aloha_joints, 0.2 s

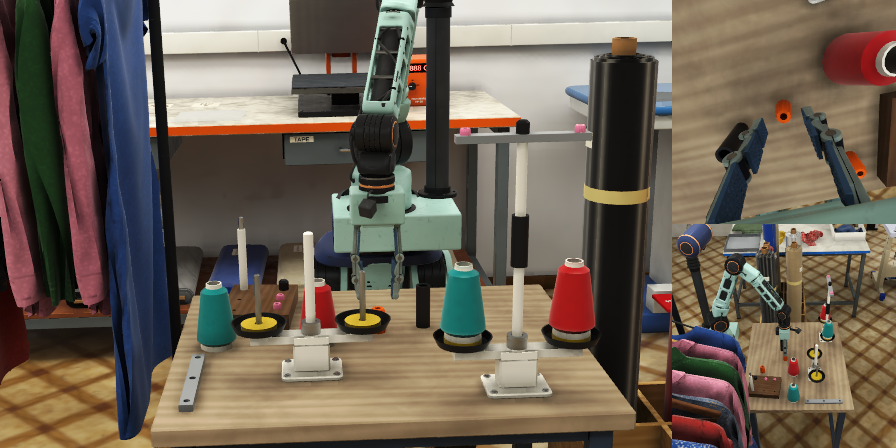R joints -23 18 -31 126 15 39 -19, 404 -32 87, 0 -1 -100, 1 -100 1, 50. Torso joints 230. Base. Camera 2078 -131 656, -97 2 -26, 2 100 -2
[-0.405, 0.320, -0.548, 2.196, 0.254, 0.684, -0.324, 0.36, 0.230, 0.000, 0.000, 0.000]

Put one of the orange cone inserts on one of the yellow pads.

[-0.403, 0.318, -0.544, 2.201, 0.259, 0.680, -0.328, 0.36, 0.230, 0.000, 0.000, 0.000]
